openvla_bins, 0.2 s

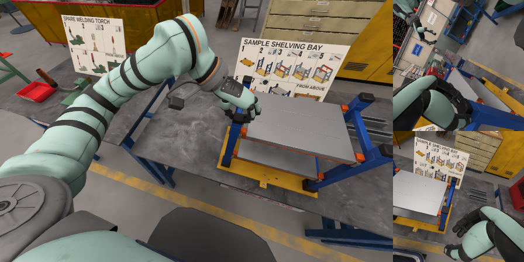R 381 62 142, -44 58 69, 59 -39 71, 24, tips 13 21 105, 18 58 105, 4 58 105. L 104 -33 348, 26 41 87, -90 -22 37, 21, tips 12 -21 104, 17 -55 105, 3 -55 105. Base. Head 19 46. Camera 1314, -6 -57 -82

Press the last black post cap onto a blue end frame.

128 128 128 128 128 128 76 128 128 128 128 128 128 128 128 128 128 131 132 128 128 128 16 130 119 121 128 134 125 128 132 126 128 128 128 128 128
